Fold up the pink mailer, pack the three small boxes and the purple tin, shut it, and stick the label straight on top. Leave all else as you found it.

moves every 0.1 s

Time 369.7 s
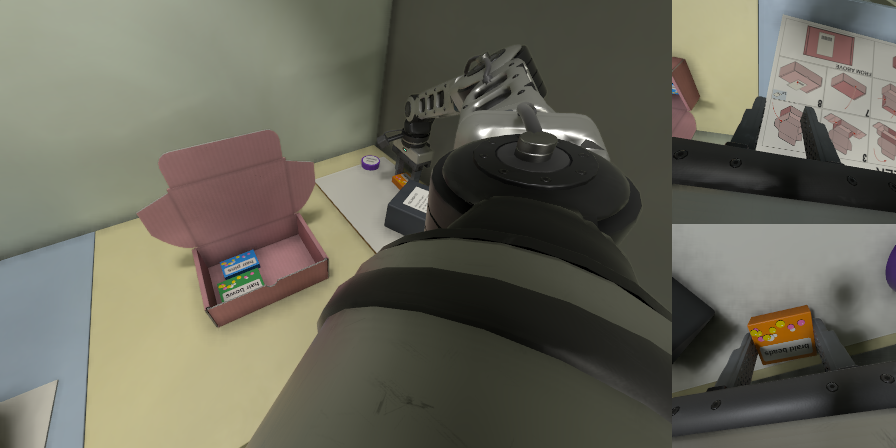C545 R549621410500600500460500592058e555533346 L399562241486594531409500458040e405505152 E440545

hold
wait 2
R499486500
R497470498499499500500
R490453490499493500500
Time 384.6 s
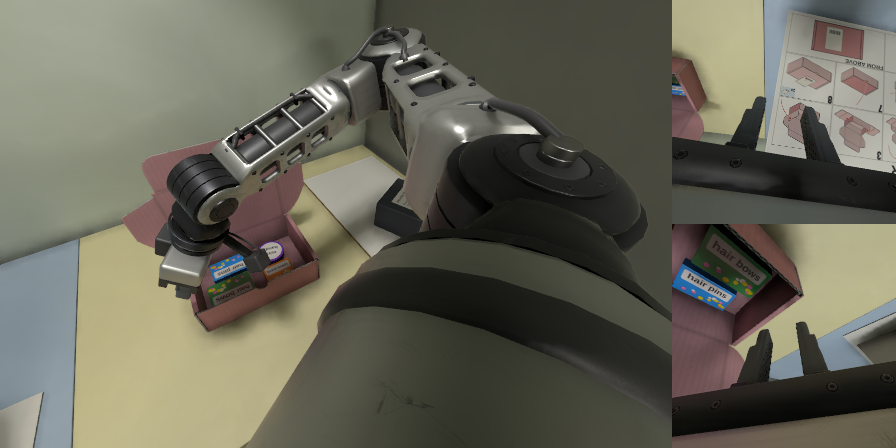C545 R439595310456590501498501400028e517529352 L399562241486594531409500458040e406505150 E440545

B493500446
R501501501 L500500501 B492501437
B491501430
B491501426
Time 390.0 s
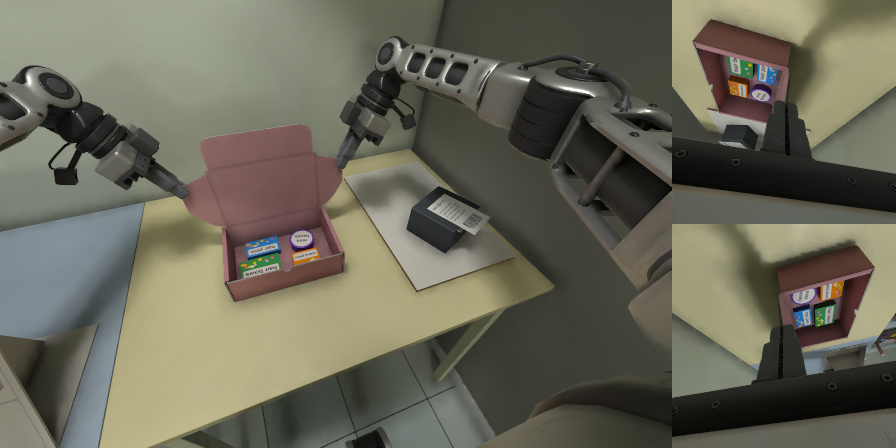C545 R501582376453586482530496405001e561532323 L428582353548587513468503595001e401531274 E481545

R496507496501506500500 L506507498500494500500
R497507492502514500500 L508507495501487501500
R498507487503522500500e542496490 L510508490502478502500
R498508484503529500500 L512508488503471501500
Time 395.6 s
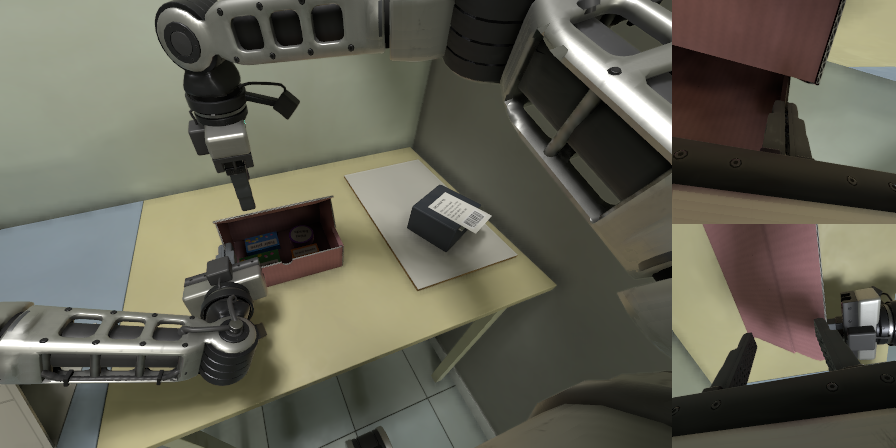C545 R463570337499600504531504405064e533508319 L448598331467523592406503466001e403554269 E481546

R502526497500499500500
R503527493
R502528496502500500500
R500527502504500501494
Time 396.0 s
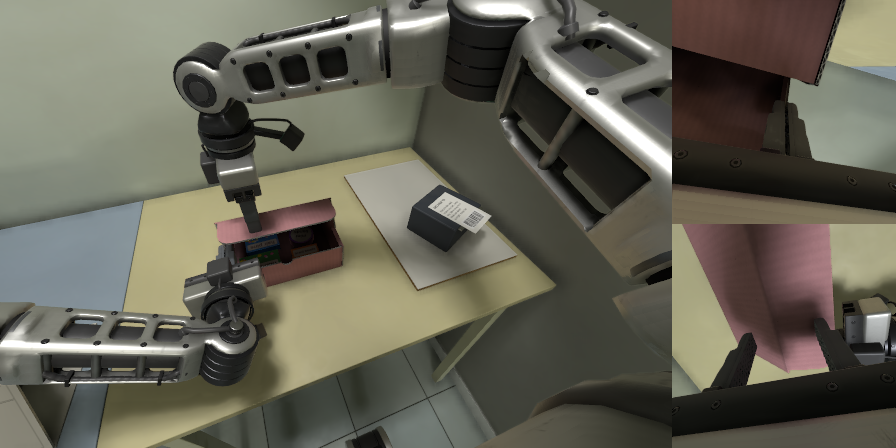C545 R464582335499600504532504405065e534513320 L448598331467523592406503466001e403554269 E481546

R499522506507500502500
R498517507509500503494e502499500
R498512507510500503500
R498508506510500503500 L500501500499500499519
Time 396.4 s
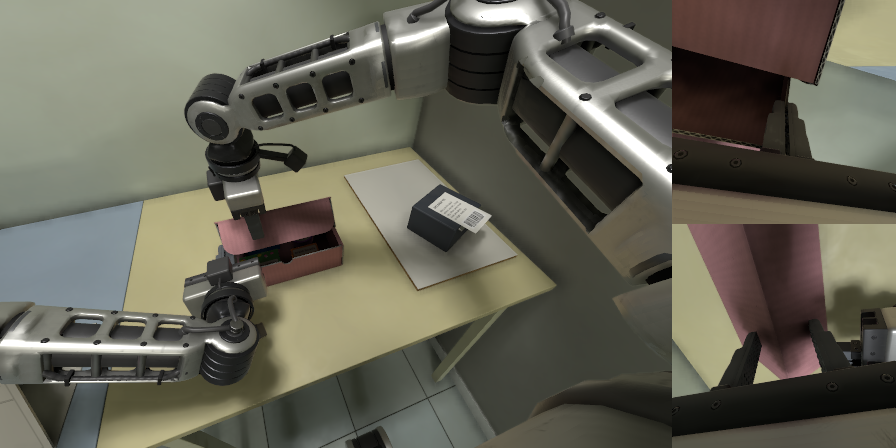C545 R463587337495599516532516407054e535513320 L448598331467523592406503465004e403554269 E481546

R499505504
R500504502503500501500
R500503502 L500499501499500499500
L500498499
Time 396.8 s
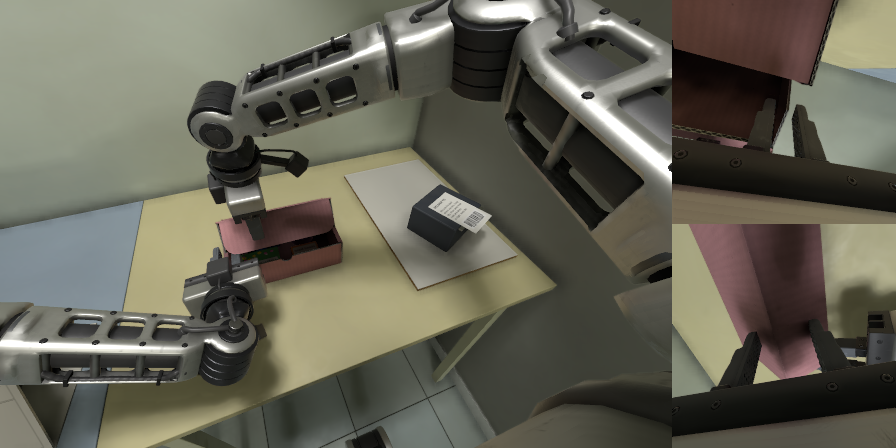C545 R463588337494598519532520407054e535513320 L448599331467524591406503466020e403554269 E481546

L501496492499502500500
R500503502 L501495486499506500492
L492497487498517500500
L483501494496528501489
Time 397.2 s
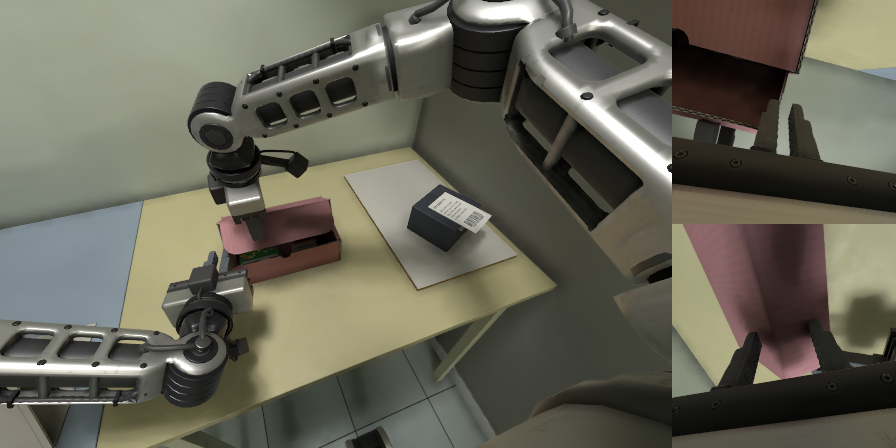C545 R463588337494598519532520407054e535513320 L446597326484526595402502482004e396550264 E481546

L485507507495534502500
L493510519495536502495e472467472
L497514522495531502500e485483482
L498518518496523501500e493504487
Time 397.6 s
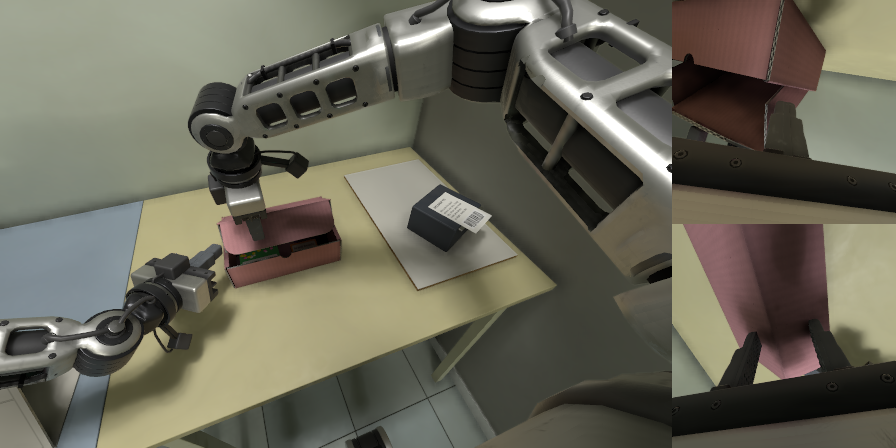C545 R463588337494598519532520407054e535513320 L443601333527532591404500529000e383538252 E481546

L499518510497513501500e497511492
L499515503
L501509500
L500508500
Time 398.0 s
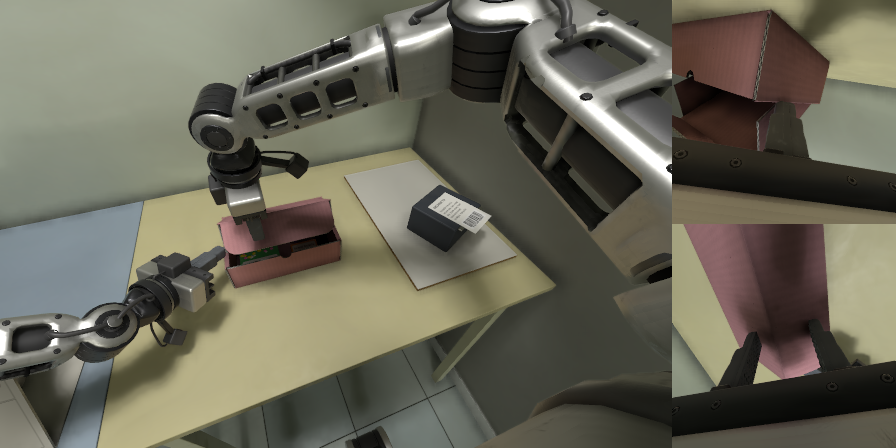C545 R463588337494598520532521407054e535513320 L443605335534533588407499536000e382542250 E481546

hold
hold
R499507505497500499508 L500507500498500500500
R499512508496500499500
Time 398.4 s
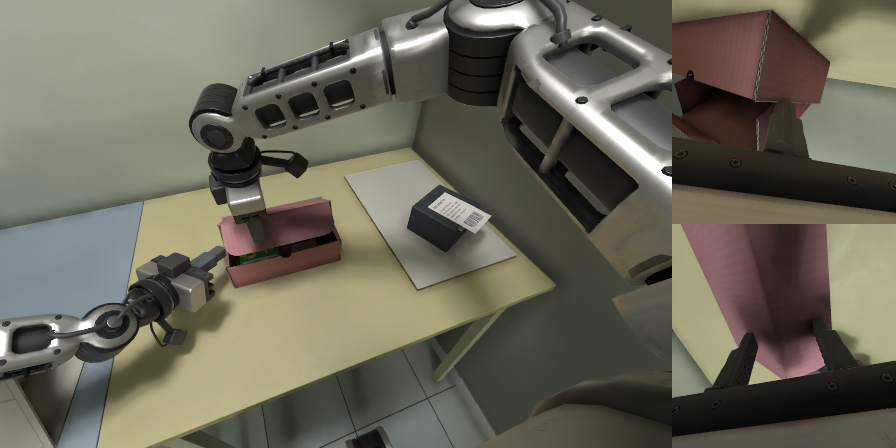C545 R463590338494598517532518407062e535514321 L443605336534533588407500536000e382542250 E481546

R499512510503500501494
R499509510512500504487 L500507500
R499506508517501505500
R499506506517501506503
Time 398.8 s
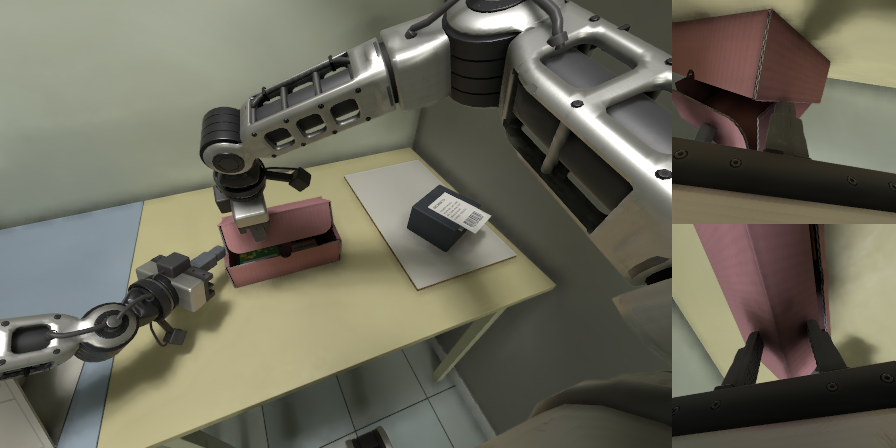C545 R462592341490595530530531410049e535514321 L443605336534533588407500536000e382542250 E481546

R499511504516500506500e497494498
R500515502514499505500
R500517500509499503500
R501518498503500501497
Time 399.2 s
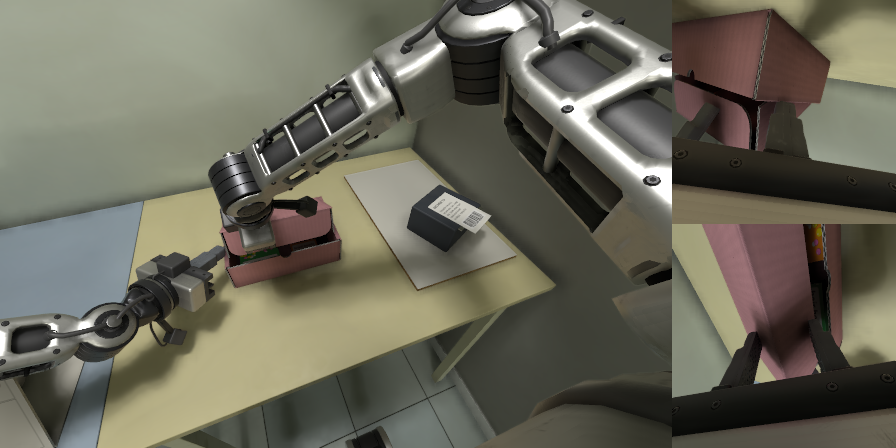C545 R462598340483586547528550418053e534513320 L443605336534533588407500536000e382542250 E481546

R501516498
R501513499
R500509501
hold
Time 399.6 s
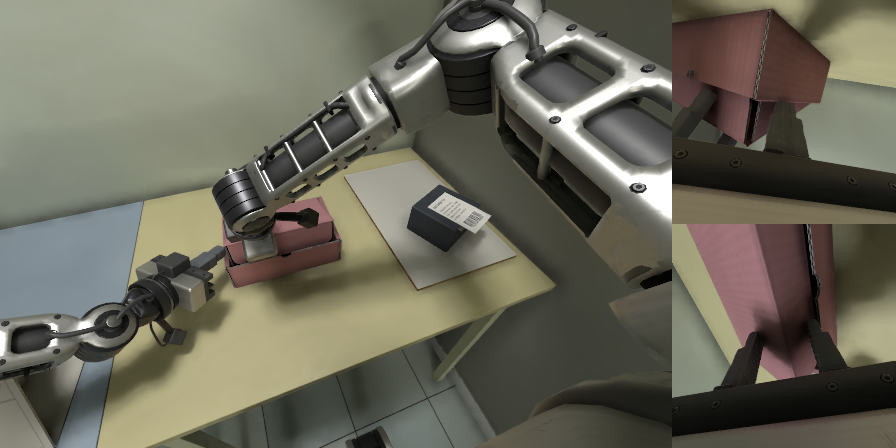C545 R463601339484586548528550418050e533516321 L443605336534533588407500536000e382542250 E481546

hold
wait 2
R502502498486501495514
R504502493474502491522
R504504490475501492500
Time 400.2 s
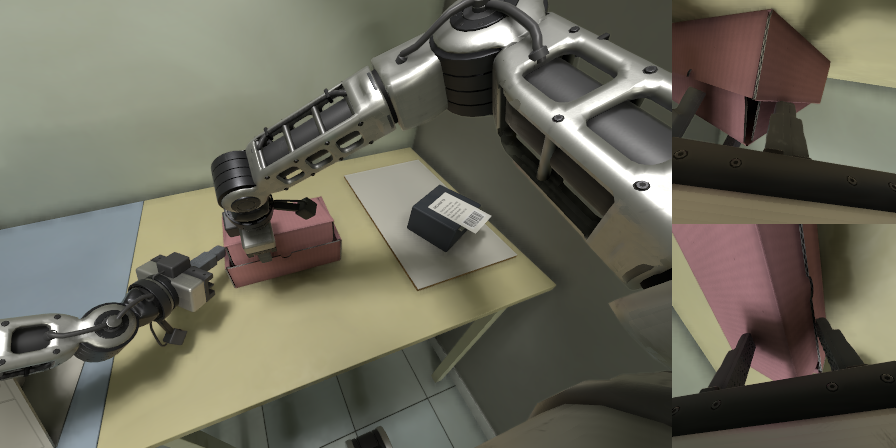C545 R464601338490595531529533410072e533517321 L443605335534533588407500536000e382542250 E481546

R502507490484500495500
R501513492492500497500
R501516495
R500517496
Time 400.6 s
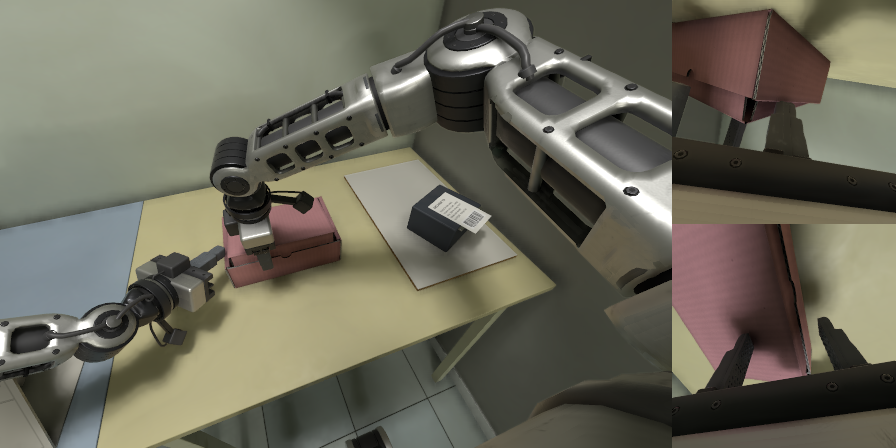C545 R464605335494598518530519406072e533521321 L443605335534533588407500536000e382542250 E481546

R500516498
R500514499e496505499
R500512499
R500508500
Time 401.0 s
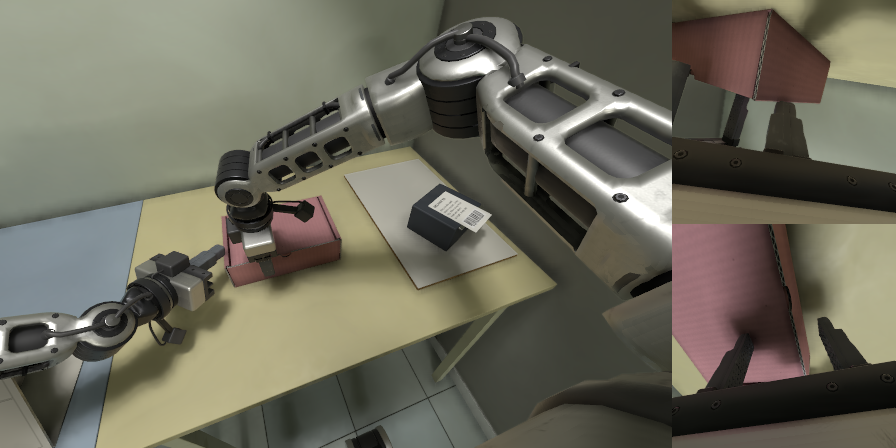C545 R464608335494598518530519406072e532522321 L443604336534533588407500536000e382542250 E481546

hold
R500508499498499499500
hold
hold
R502494499 L501492493498500500510
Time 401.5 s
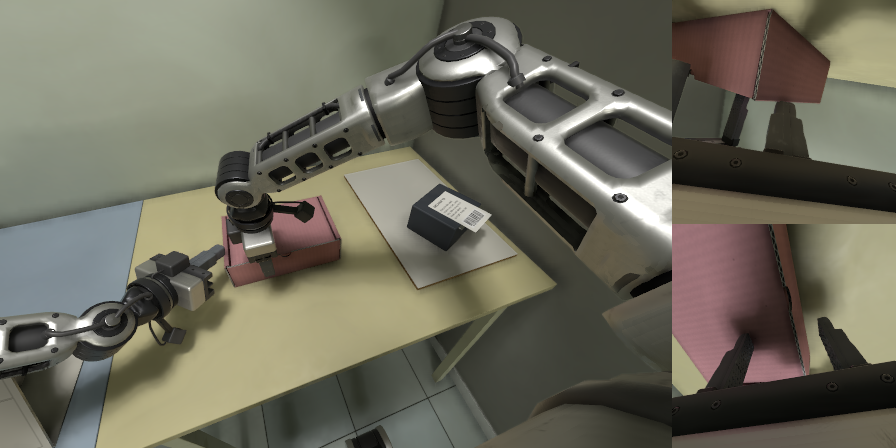C545 R464609335494598519530519407072e531522321 L443604336534533588407500536000e382542250 E481546

R508481499499500499490 L501477483498500500540e490484485
R527471500503501500500 L504467461500499501533e482486466
R548472499506501500479 L506471442500500501521e481492454
R567482500509502500500 L506489442e485503454
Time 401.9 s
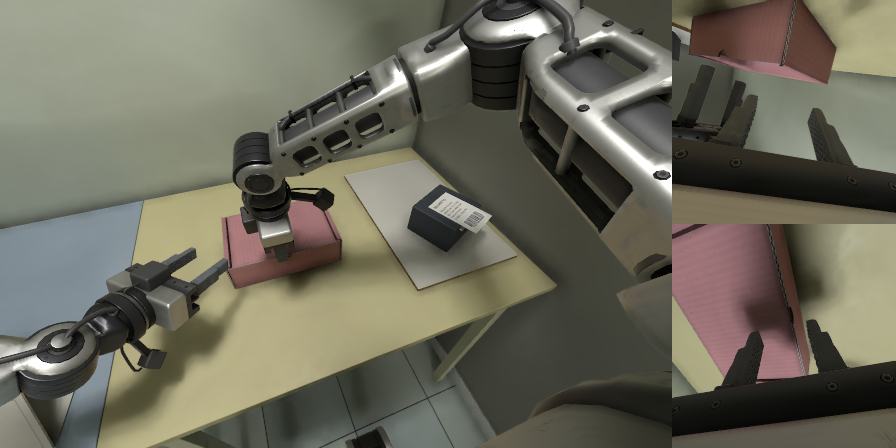C545 R476600335495597522529523407048e543514322 L444594320534534588407500536060e375537237 E481546

R578490499511502500487 L504505455e492513463
R582494498511502499500e578499491 L503508475
R579495499511502499494
R564498500509501499500e566514481 L501501500
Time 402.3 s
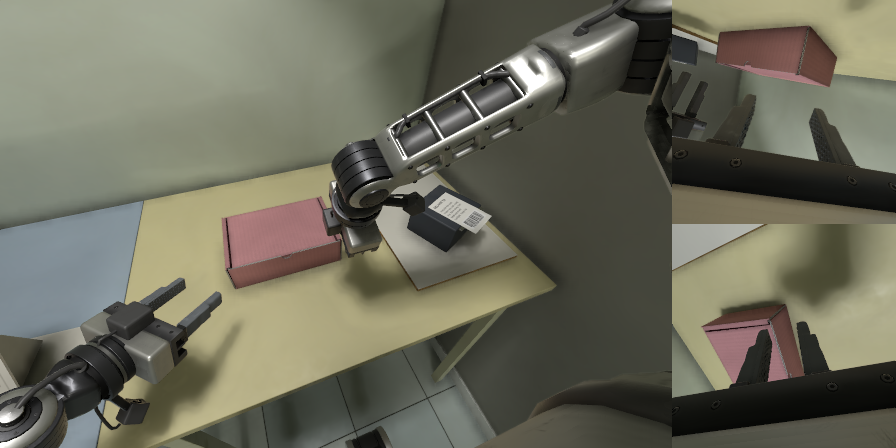C545 R509596334496592538527537411029e575511317 L446595307534534588407500536060e373541227 E481546

R544498499506501499500e549518482
R522499499e527514489 L499501500
R508500500
hold
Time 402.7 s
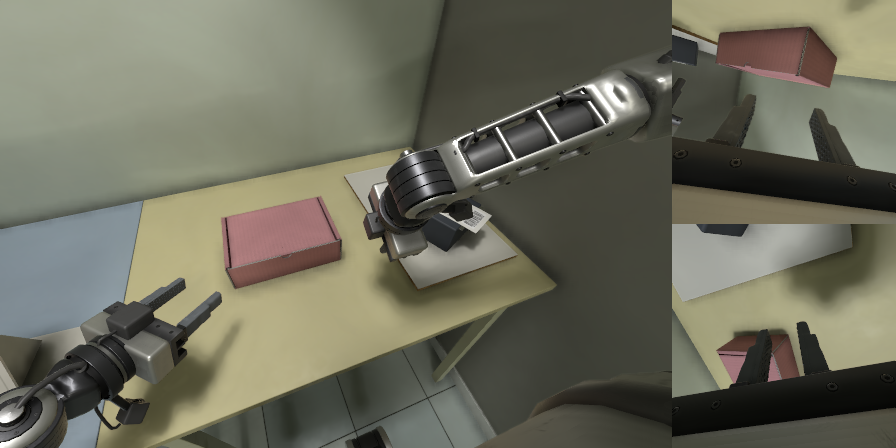C545 R521595333497590543526542413029e588516312 L445595308534534587407500536060e373541227 E481546

hold
B500500501
B499500510
B497500525
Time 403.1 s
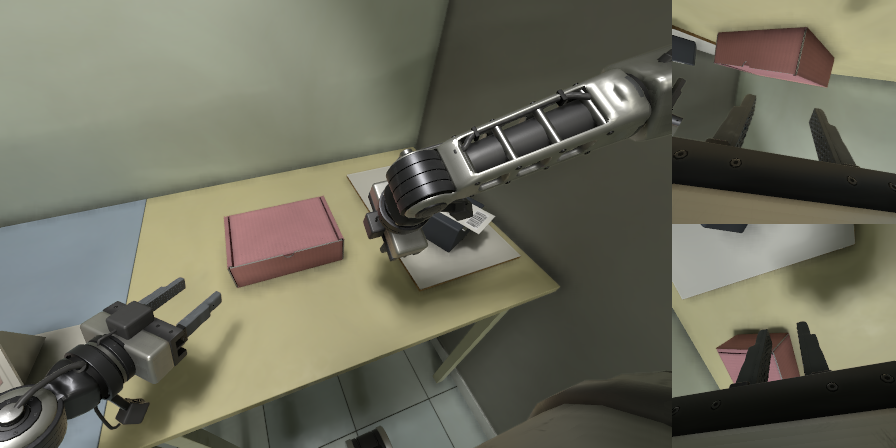C546 R521595333497590543526542413029e589515311 L445595307534534587407500536060e373540228 E481546

R499500500 L499500499 B496500542
L499500499500499500500 B494500556
R498500500 B493500564
R499500500 L500500499 B493499565
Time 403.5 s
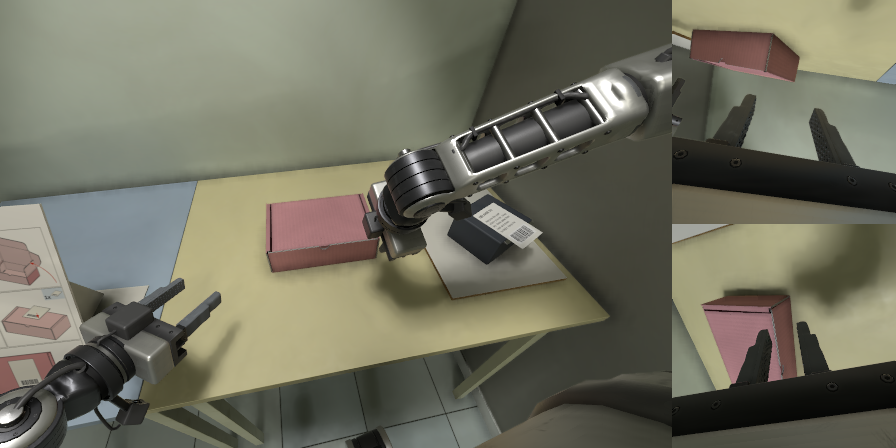C545 R520595334497590543527542413029e590515310 L445595307533535588407500536060e373541230 E481546

B494499561
B495500551
B496500537
B498500520
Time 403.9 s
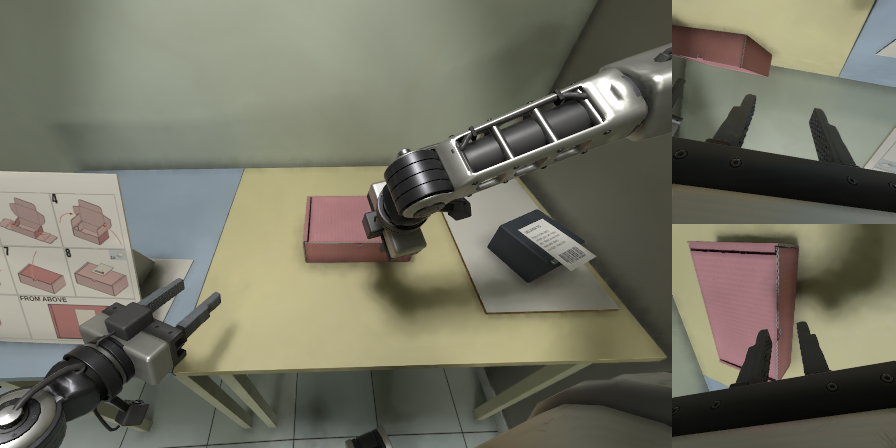C545 R521595334497590543527542413029e589515312 L445595307533534588407500536060e373540228 E481546

R502500500 L501500501
hold
L501500501
hold
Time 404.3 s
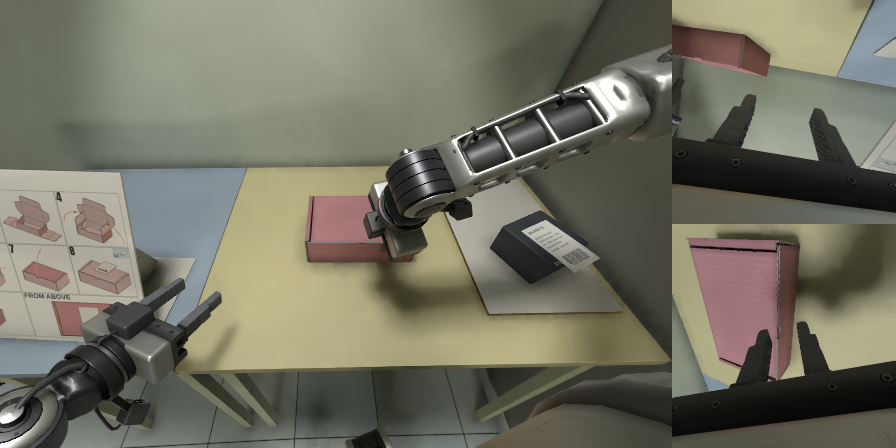C545 R521595334497590543526542413029e588516312 L446595307533534588407500536060e373541227 E481546

hold
R502500501
R513499505502500500500e517510491
R528498510504500500500e536520479
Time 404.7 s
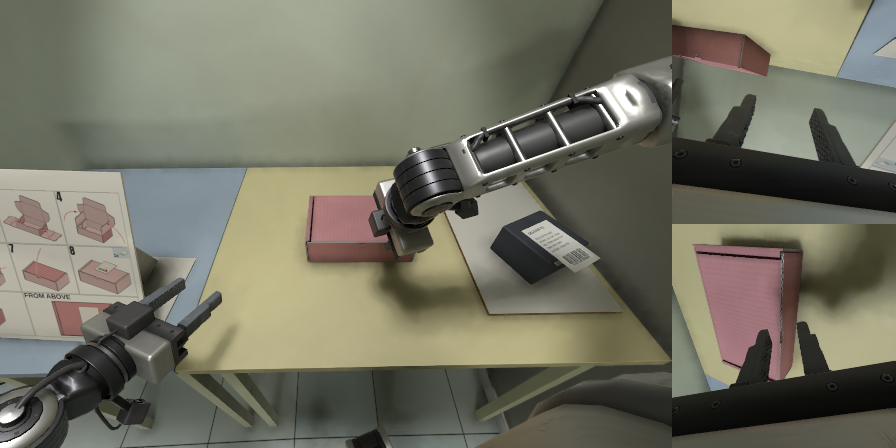C545 R525595335497590544527543414029e591517310 L446595307533534588407500536060e373540227 E481546

R549497515507501499500e552524462
R565496519509501499500e559521444
R573496515510500499500
R575496509509500500500
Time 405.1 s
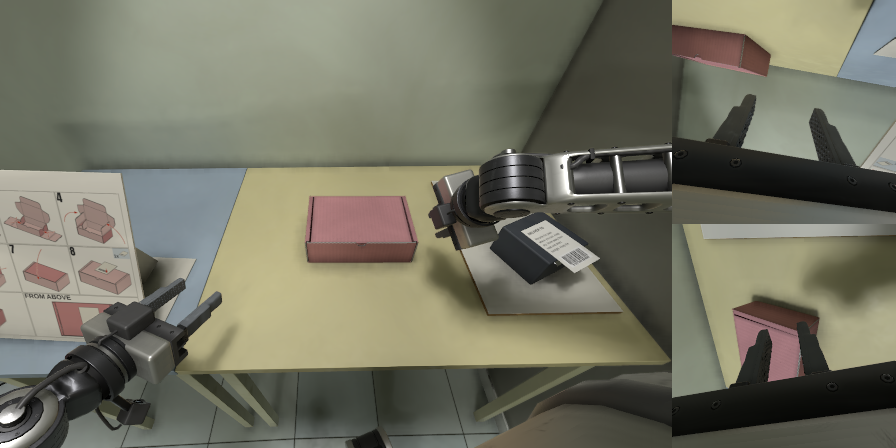C545 R552593341498583555527554420029e614527288 L446595307533534588407500536060e373541227 E481546

R577496498509501499500e537524408
R578496490509501499500
R577496478509500498500
R572495470509500498500e496500400
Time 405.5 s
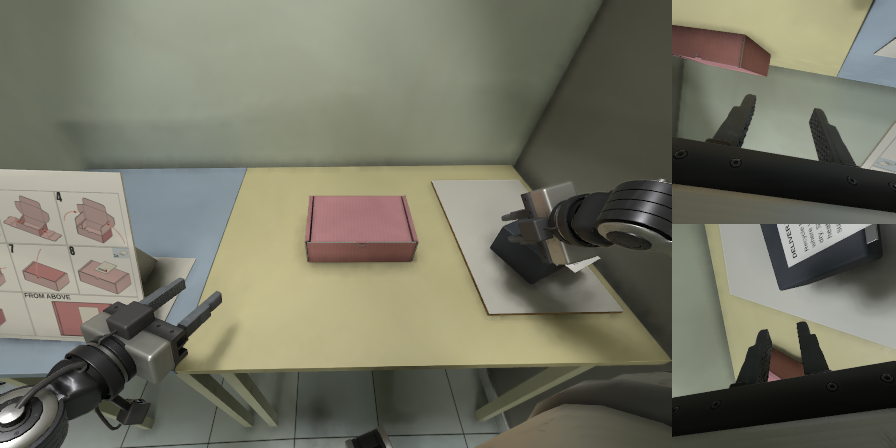C545 R584591335499575566527563428029e625534246 L446595307533534588407500536060e373541227 E481546

R568495463510500498500
R566495461511500499500
R556495467510500499500
R543496479508500499500
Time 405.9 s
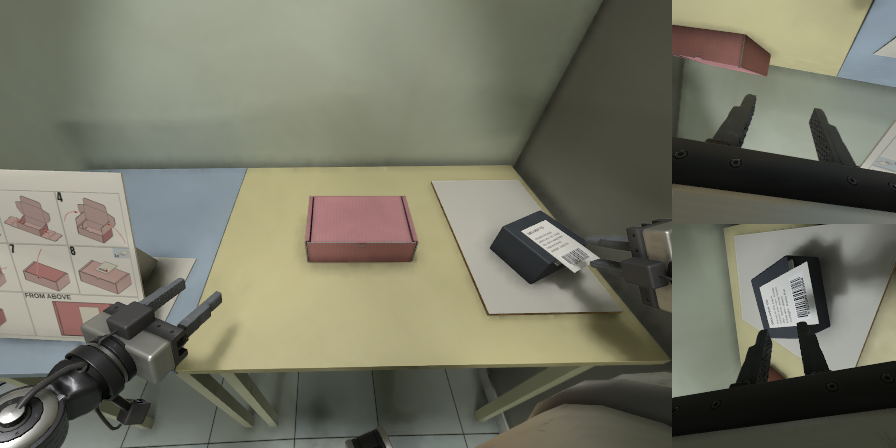C545 R610589321500565576528573438029e617523215 L446595308533534588407500536060e373541227 E481546

R525497490505500499500
hold
R501500500
hold
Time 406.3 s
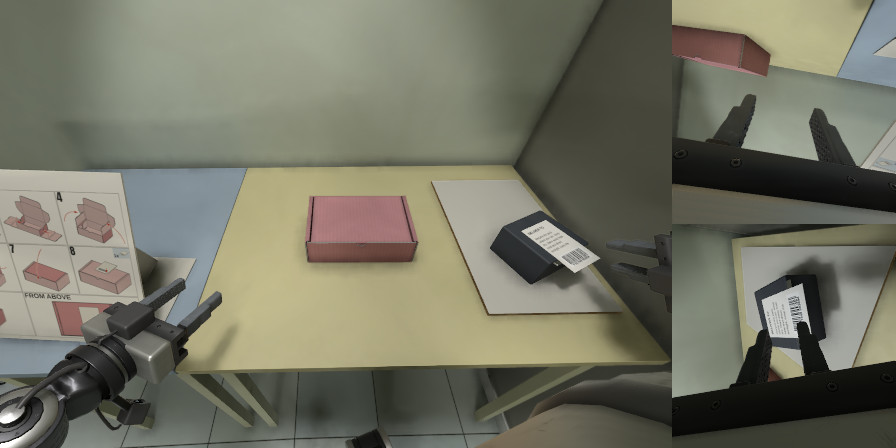C545 R614589319501563578529574440029e615518214 L446595307533534588407500536060e373541227 E481546

hold
R499510503
R499523507
R500529512
